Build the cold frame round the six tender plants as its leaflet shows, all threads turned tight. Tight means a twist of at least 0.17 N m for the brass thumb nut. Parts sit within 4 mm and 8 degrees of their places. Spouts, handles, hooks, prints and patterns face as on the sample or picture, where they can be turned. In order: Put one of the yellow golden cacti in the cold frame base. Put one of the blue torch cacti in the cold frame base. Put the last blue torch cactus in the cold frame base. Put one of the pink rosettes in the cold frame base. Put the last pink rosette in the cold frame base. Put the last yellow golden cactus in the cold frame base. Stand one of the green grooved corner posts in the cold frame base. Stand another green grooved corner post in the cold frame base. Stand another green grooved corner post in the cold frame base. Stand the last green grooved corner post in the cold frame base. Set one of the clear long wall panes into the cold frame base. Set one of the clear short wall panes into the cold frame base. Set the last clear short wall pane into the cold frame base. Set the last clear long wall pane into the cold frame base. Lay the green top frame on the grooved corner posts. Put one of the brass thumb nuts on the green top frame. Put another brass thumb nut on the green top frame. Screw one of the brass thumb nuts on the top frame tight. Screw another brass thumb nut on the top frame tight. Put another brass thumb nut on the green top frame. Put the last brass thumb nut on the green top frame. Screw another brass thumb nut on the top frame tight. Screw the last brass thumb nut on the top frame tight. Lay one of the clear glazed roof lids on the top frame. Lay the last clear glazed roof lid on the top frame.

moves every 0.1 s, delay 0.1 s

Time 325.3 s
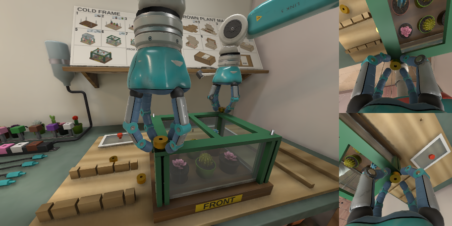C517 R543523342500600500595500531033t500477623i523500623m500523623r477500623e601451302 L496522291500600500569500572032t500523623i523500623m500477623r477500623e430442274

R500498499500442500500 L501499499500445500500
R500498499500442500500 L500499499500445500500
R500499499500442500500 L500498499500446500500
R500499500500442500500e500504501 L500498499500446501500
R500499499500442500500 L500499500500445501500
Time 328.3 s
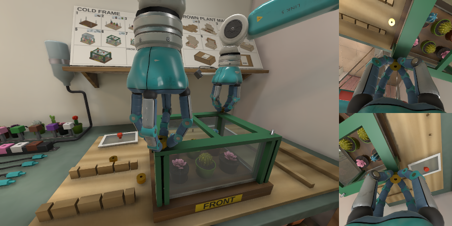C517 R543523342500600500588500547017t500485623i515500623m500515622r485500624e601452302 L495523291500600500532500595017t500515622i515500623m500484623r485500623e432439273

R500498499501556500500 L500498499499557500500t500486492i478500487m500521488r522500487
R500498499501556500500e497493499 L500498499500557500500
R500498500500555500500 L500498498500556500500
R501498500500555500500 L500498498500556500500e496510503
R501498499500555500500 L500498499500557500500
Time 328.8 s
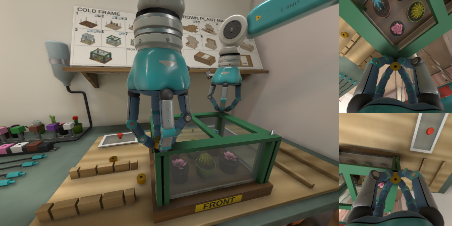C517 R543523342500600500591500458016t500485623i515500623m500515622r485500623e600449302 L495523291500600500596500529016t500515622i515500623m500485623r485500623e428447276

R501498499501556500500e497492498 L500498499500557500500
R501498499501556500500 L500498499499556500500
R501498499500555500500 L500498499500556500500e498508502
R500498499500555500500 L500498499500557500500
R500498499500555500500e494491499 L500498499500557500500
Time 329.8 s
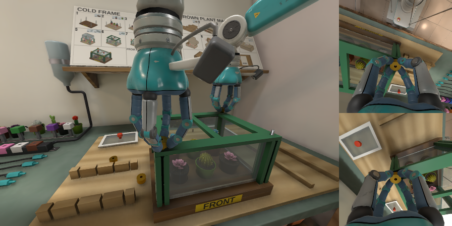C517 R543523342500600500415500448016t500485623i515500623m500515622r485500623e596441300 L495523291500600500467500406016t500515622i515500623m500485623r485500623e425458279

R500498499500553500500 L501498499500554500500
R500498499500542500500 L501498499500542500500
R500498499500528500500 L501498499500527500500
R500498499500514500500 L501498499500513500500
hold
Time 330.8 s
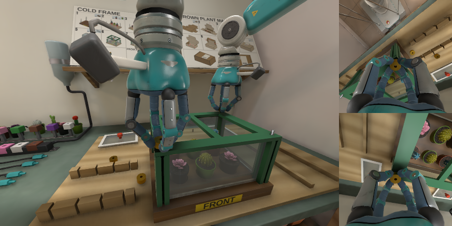C517 R543523342501600500405501531016t500485623i515500623m500515622r486500623e592437300 L495523291500600500406500465016t500515622i515500623m500485623r485500623e425461279

R500498499500493500500t500499500i501500500m500501500r499500500 L501498499500492500500t500501500i501500500m500499500r499500500
R500498499500488500500t500498500i502500500m500502500r498500500 L501498499500487500500t500502500i502500500m500498500r498500500
R500499499500481500500t500497500i503500500m500503500r497500500 L501498499500481500500t500503500i503500500m500497500r497500500
R501499499500466500500t500497500i504500500m500504500r497500500 L500498499500465500500t500503500i504500500m500496500r497500500
R501499499500451500500t500494499i506500499m500506500r493500499 L500499499500450500500t500505500i506500500m500495500r495500500
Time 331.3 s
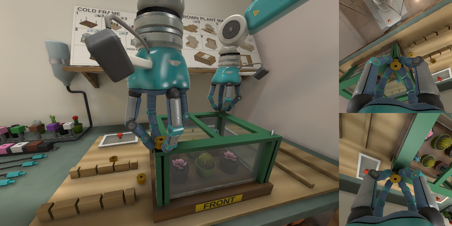C517 R543523342500600500401500513022t500482623i518500624m500517623r482500624e593438300 L496523291500600500415500448022t500518623i517500623m500482623r482500623e425460279

R501499499500444499500t500496499m500504500r494500499 L500499499500443500500t500505500e502489498
R500498499500442499500t500498500i503500500r496500500 L500499499500442500500t500503500m500497500
R500498499500442500500m500502500r499500500e504506501 L500498499500442500500
R500499499500442500500 L500499499500442501500
R501499499500442500500 L500499499500442501500
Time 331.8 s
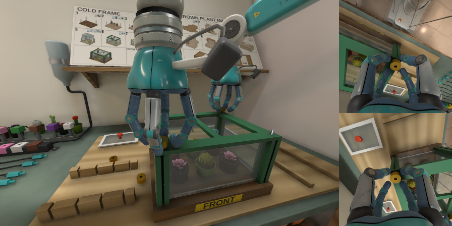C517 R543523342500600500436500423032t500477623i523500623m500522623r477500623e596442301 L496522291501600500498500400032t500523623i523500623m500477623r477500623e426455278

R501498499500442500500 L500499499501442500500
R501498499500442500500 L500498499501442500500
R500499499500442500500e503505501 L500499499500442500500
R500499499500442500500 L500498499500442500500
R500499499500442500500 L500499499500442500500
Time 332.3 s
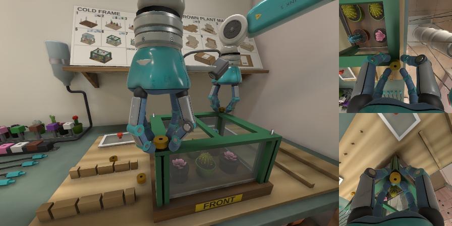C517 R543523342500600500537500407033t500477623i524500623m500523623r477500623e599446301 L495523291500600500587500451033t500523623i523500623m500477623r477500623e427451277

R500499499500442500500 L500499499500442500500
R500498499500442500500 L500499499500442500500
R501498499500442500500e502504500 L500498499500442500500e506485495
R501499499500442500500 L500498499501442501500
R500498499500442500500 L500498499501442501500
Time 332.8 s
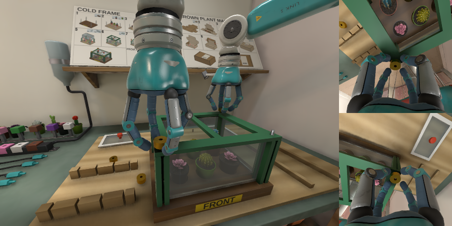C517 R543523342500600500599500489033t500477623i524500623m500523623r477500623e601450302 L495523291501600500584500554033t500523623i523500623m500477623r477500623e429445275

R500499499500442500500 L500499499500442500500
R500499500500442500500e501504501 L500499499500442500500
R500499499500442500500 L500499499500442500500
R500498499500442500500 L500498499500442500500
R501499498500442500500 L500499499500442500500
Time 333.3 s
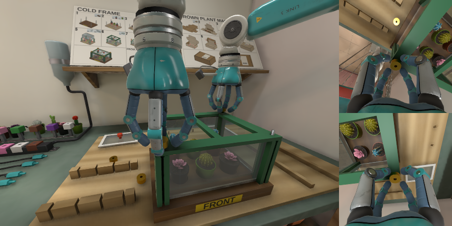C517 R543523342500600500557500582033t500477623i524500623m500523623r477500623e602453302 L495523291500600500493500600033t500523623i523500623m500477623r477500623e433437272

R500498499500442500500 L501499500500442500500
R500498499500446500500e501502500 L501499499500446500500
R500499499500466500500 L500498499500465501500
hold
R500499499500498500500 L500499499500498500500
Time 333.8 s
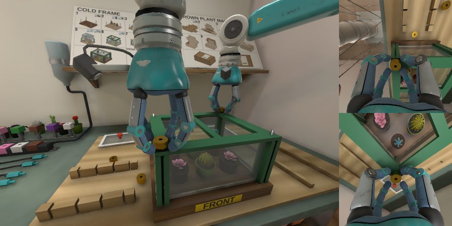C517 R543523342500600500471500596033t500477623i524500623m500523623r477500623e603455302 L495523291501600500417501556033t500523623i523500623m500477623r477500623e439430268

hold
hold
R500498499500504500500t500504500i495500500m500497501r504500500 L500498499500504500500t500496500i495500500m500504500r504500500
R500498500500507500500t500505500m500496501r505500500 L500498499500507500500t500495500i494500500m500505500r505500500
R500498500500508500500t500505500i494500500m500495500r505500500 L500499500500508500500t500495500i494500500r505500500
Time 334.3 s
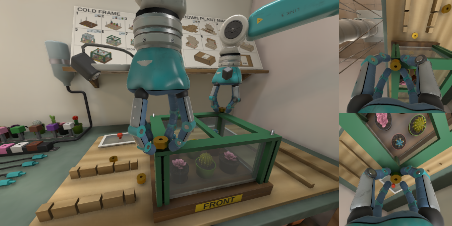C517 R543523342500600500467500594033t500477623i524500623m500523623r477500623e603455302 L495523291500600500415500552033t500523623i523500623m500477623r477500623e439430268

R500499499500509500500t500505500i494500500m500494500r505500500 L500499499500509500500t500495500i494500500m500505500r506500500
R500499499500515500500t500505500i494500500m500494500r505500500 L500499499501515500500t500495500i494500500m500505500r506500500
R500499499500519500500t500500499i499500500m500494500r505500500 L500499499501520500500t500495500i494500499m500505500r506500500
R500499499500516500500t500502499i497500499m500497499r502500499 L500499499500516500500t500497499i494500497m500505498r506500497
R500499499500513500500t500508496i488500494m500489494r510500495 L500499499499513500500t500491495i485500492m500514493r515500492
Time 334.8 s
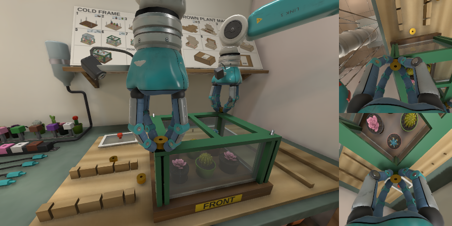C517 R543523342500600500492500600021t500483624i518500624m500517624r483500624e602455303 L495523291500600500431500572020t500516624i516500625m500483624r483500625e437432270

R500499499500524500500t500514493i480500489m500482489r518500490 L500499499500524500500t500486491i478500486m500522487r522500486
R500499499500538500500t500515492i478500487m500480488r520500488 L500499499500538500500t500485491i476500485m500523486r524500485
R500498499501546500500t500515492m500480488e498493499 L500498499500546500500i477500486r523500486
R500498499501547500500i478500488r520500489 L500498499500547500500
R500498499500547500500t500516491i477500486m500478487r521500487 L500498498500547500500e494509504
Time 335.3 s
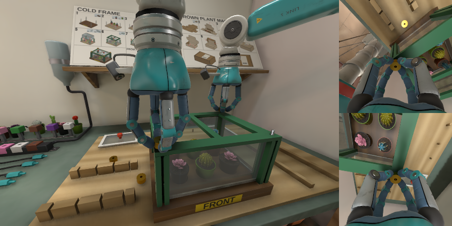C517 R543523342500600500545500590018t500485623i516500623m500516623r485500623e602454302 L495523291500600500478500597017t500515622i515500623m500484623r484500623e434437272

R501498499500547500500 L500498498500548500500
R501498499500548500500i477500487 L500498498500548500500
R501498500500546500500t500516492e498494499 L500498498500545500500
R500498500500535500500 L501498498500535500500
R500498500501523500500 L501498498500524500500
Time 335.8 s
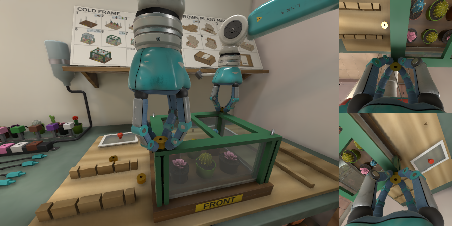C517 R543523342500600499597500525018t500484623i516500623m500516623r485500623e601451302 L495523291500600500559500581018t500515623i515500623m500484623r483500623e430442275

R501498499501517500500 L500498498500517500500m500521488
R501498499500516500500 L500498499500516500500
R501498499500516500500 L500498499500516500500
R501498499500516500500 L500498499500516500500
R500498499500496500500 L500499499500496500500
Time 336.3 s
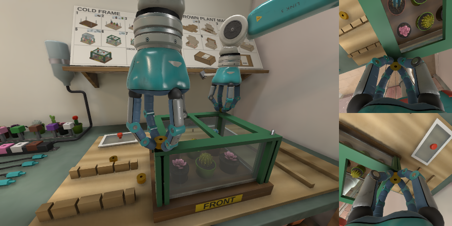C517 R543523342500600500600500490016t500485623i515500623m500515623r485500622e601450302 L495523291500600500583500555016t500515623i515500623m500485622r485500623e429445276

R500499499500489500500
hold
hold
hold
hold
hold
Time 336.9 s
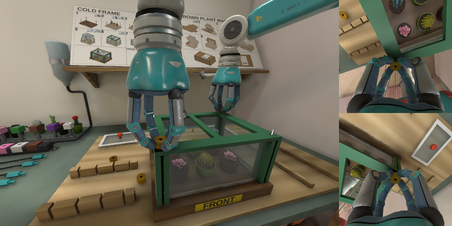C517 R543523342500600500600500494017t500485623i515500623m500515623r485500623e601451302 L495523291500600500581500558016t500515623i515500623m500485622r485500623e429445276

Rt500516491i479499488m500479488r522499488
Ri479499488r522499488
R500498499500502500500i478499487r522499487
R500498499500507500500i479499488r522499487
R500498499500513500500i479499488r522499487
R500498499500523500500i479499488r522499487
R500498499500530500500i479499488r522499487
R500498499500531500500i479498488r522499487 Li478501487m500520489r522501487
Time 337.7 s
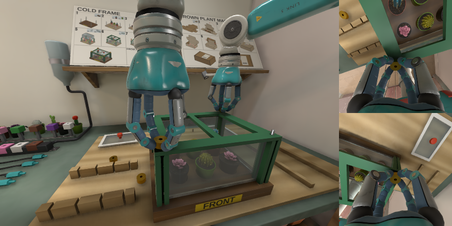C517 R543523342500600500597500474016t500485623i515500623m500515623r485500623e601450302 L495523291500600500581500558016t500515623i515500623m500485622r485500623e429445276

R500498499500528500500i479498488r522498487e498494499
R500498499500521500500i479498488r522498487
R500498499500493500500i479498488r522498487
Ri478498487r522498487 Li478501487m500520488r522501487
Ri478498487r522498487 Li478501487r522501487
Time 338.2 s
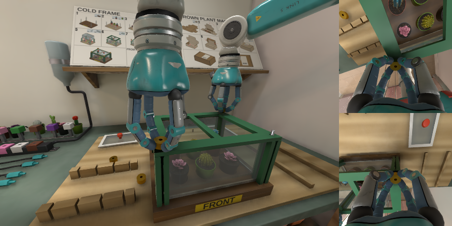C517 R543523342500600499584500446016t500485623i515500623m500515623r485500623e600449302 L495523291500600500581500558016t500515623i515500623m500485622r485500623e429445276

Ri479498487r522498487 Li478501487r522501487
Ri479498487r522498487 Li478502487r522501487
Rt500510495i486499493m500486493r514499493 Lt500491495i486501493m500512494r514501493
Rt500502499i498500499m500498499r503500499 L500498499t500498499i497500499m500502499r503500499
R500497499t500499500i501500500m500501500r499500500 L500497499t500501500i501500500m500499500r499500500
Rt500497500i502500500m500502500r498500500 Lt500502500i502500500m500498500r498500500
R500494499t500497500i503500500m500503500r497500500 L500494499t500503500i503500500m500497500r497500500
R500487499t500494500i506500500m500506500r494500500 L500486499500499500500t500506500i507500500m500494500r494500500
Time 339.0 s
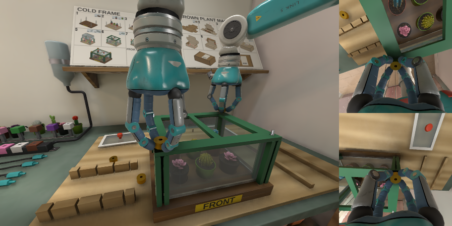C517 R543523342500600499587500450021t500483623i517500623m500518623r483500623e600449302 L495523291500600500581500558021t500517623i517500624m500483623r483500623e429445275

R502482500t500494500i507500500m500506500r493500500 L498482500500495500500t500506500i507500500m500494500r494500500
R507483501t500495500 L494484503500486500500m500495500
R515488504i503500500r497500500 L486491509499476500500
R526495510 L474499518499466500500
R537501515 L465508525498461500500m500499500
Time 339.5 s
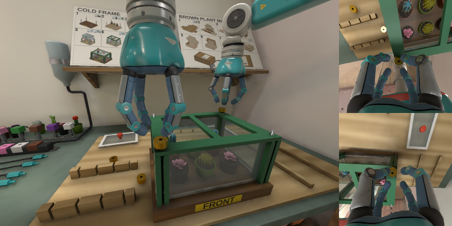C517 R546516343500600500587500450034t500476623i524500623m500524623r476500623e602447300 L492516294500600499568500573034t500524623i524500624m500477623r476500623e426441274

R546502518 L460515529498460501500
R549500517 L460521531499460501500
R547499513 L461527533499460501500
R538498509501499500500 L462531534498459501500
R527498506 L464534534498457502500
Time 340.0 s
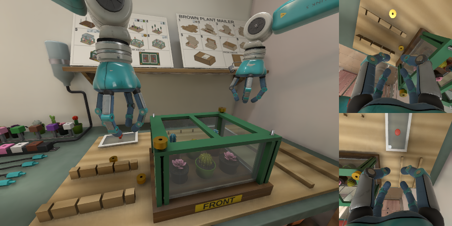C517 R569517352499600499587500450035t500476623i524500623m500524623r476500623e612450295 L471526309501600496500504600035t500524623i524500624m500476623r476500623e415446274

R517498503 L467536532499457502500
L473537527499457502500
L480534521498460502500
L489528513499469502500
L496520507500479502500
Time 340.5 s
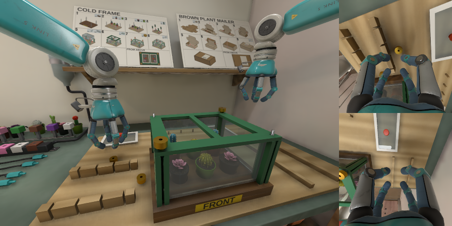C517 R577517354499600500587501451035t500476623i524500623m500524623r476500623e615451293 L455546325502600493429507570035t500524623i524500624m500476623r476500623e414460277

L500510502500489501500
L501503499
hold
L500499499500500500500
hold
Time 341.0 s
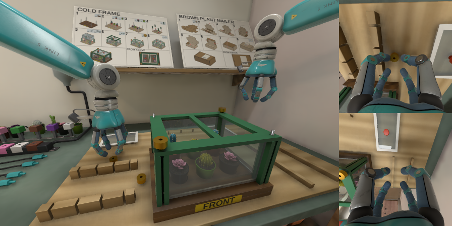C517 R577517354500600500587500451035t500476623i524500623m500524623r476500623e615451293 L454552327502600493416506554035t500524623i524500624m500476623r476500623e416465278

hold
hold
L500506498
L500513498
L500516498500500501500
L500514498
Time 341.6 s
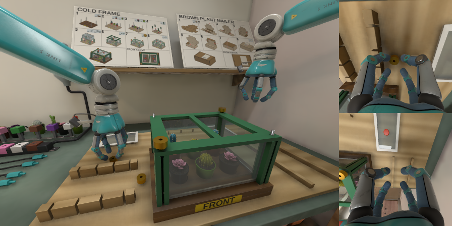C517 R577517354500600500587500451035t500476623i524500623m500524623r476500623e615451293 L454556327502600492416506554035t500524623i524500624m500476623r476500623e416467279

L500509498
hold
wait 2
Lt500495500i494500499m500504500r506500499
Lr506500499
Li494500500m500504500r505500500
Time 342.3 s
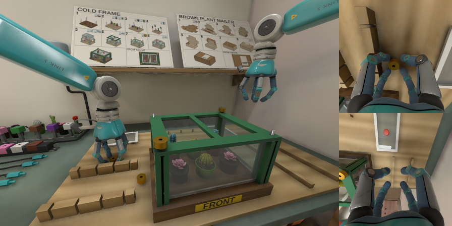C517 R577517354500600500587500451035t500476623i524500623m500524623r476500623e615451293 L454560326501600492416505554033t500523623i524500623m500476623r477500623e417469279

Lt500495500i495500500m500504500r504500500
Li495500500m500504500r504500500
Lt500495500i494500500m500505500r505500500
Lt500495500i499500500m500499500r502500500
Lt500497500m500499500r499500500
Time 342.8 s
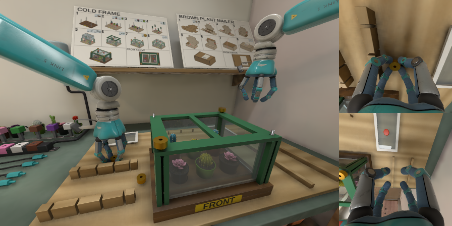C517 R577517354500600500587500451035t500476623i524500623m500524623r476500623e615451293 L454560326501600492416505554021t500516623i517500624m500481623r483500623e417469279

Lt500497498i492500496m500508497r507500497
Lt500493496i485500493m500516493r514500493
Lt500490494i481500490m500520490r518500490
Lm500517491r517500491
L501493499
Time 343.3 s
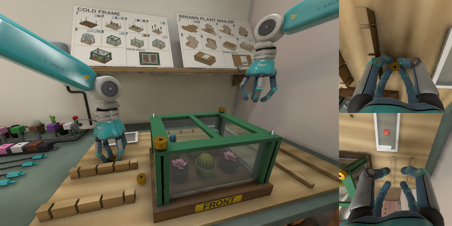C517 R577517354500600500587500451035t500476623i524500623m500524623r476500623e615451293 L454560326501600492416505554018t500514623i515500623m500483623r484500623e417469279

L500483500500499500500
L503470502500493500500
L510457502501486500500e503470496
L520448502501481500500e511466497
L528445503500479500500e517468496
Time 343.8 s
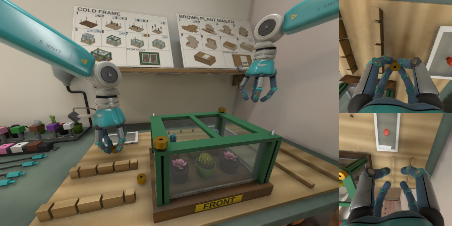C517 R577516354500600500587500451035t500476623i524500623m500524623r476500623e615451293 L456548327502600493411505545017t500513622i515500623m500483623r485500623e418461278

L536446504500481500500
R501499499 L542449504500483500500
L544456504500483500500
L542465503500482500500
L535479502500483500500
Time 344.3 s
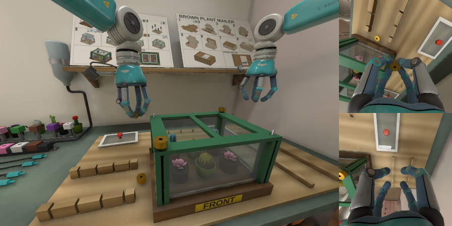C517 R577516354500600500587500451035t500476623i524500623m500524623r476500623e615451293 L473523330504600495401505515017t500513622i515500623m500483623r485500623e431448277

L525495501500485500500
L514504500500489500500
L505504499500494499500i483499491r516499492
hold
L500500499i483499491r516499492
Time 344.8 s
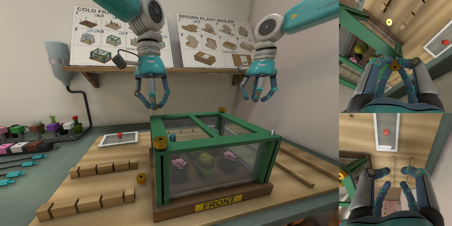C517 R577517354500600500587500451035t500476623i524500623m500524623r476500623e615451293 L487518331506600495401505488017t500513622i515500623m500483623r485500623e441448277

Li483499491r516499492
Li483499491r516499492
Li483499491r516499492
Li483499491r516499491
Li483499491r516499491
L499499499501500501500i483498491r516498492
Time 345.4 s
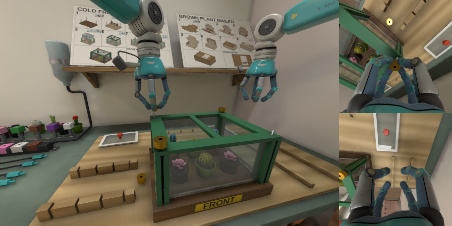C517 R577516354500600500587500451035t500476623i524500623m500524623r476500623e615451293 L487518331506600495401505488017t500513622i515500623m500483623r485500623e441449277

L497501499i483498491r516498492
L497502500500500501500i483498491r516498492
L499503500500500501500i483498491r516498492
L500503499i483498491r516498492
L501503498i483498491r516498492
